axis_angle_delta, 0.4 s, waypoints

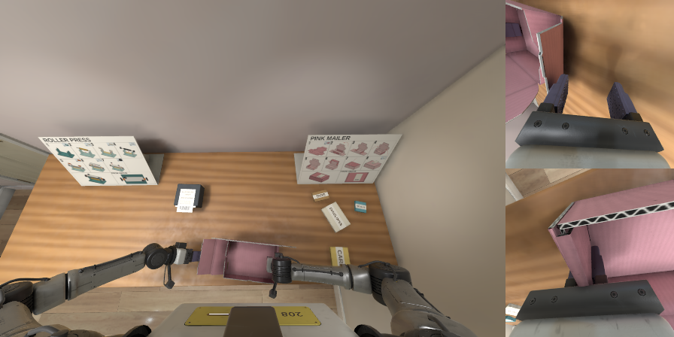R 95 -107 22, 0 0 -100, 10 99 0, 9. L 132 261 66, -6 -61 -79, 8 79 -61, 65. Base. Head 0 69. Camera 216 0 908, 36 0 -93, 0 -100 0

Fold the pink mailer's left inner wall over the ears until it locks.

right position: 0.0 -0.1 -0.8; rotation: 0.30 0.87 -0.39 0.1; gripper: 0.8
left position: -0.9 -7.7 -0.3; rotation: -1.00 -0.03 -0.02 2.0
base: 0.0 0.0 0.0
